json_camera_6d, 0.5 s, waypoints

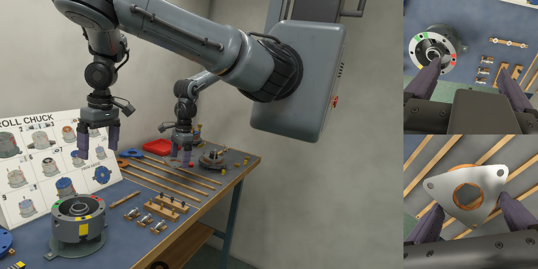R -91 104 1147, -14 95 28, -52 -31 80, 91. L -289 43 792, -14 95 28, 48 -18 86, 94. Base. Camera 1376, 14 -95 -28
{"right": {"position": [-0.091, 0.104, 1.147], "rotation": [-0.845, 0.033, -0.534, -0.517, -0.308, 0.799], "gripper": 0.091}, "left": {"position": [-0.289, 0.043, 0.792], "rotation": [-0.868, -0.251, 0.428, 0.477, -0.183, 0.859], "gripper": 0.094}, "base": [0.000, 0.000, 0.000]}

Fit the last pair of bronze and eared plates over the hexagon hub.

{"right": {"position": [0.041, 0.028, 1.285], "rotation": [-0.845, 0.033, -0.534, -0.518, -0.305, 0.799], "gripper": 0.081}, "left": {"position": [-0.288, 0.044, 0.792], "rotation": [-0.868, -0.251, 0.429, 0.477, -0.183, 0.860], "gripper": 0.094}, "base": [0.000, 0.000, 0.000]}
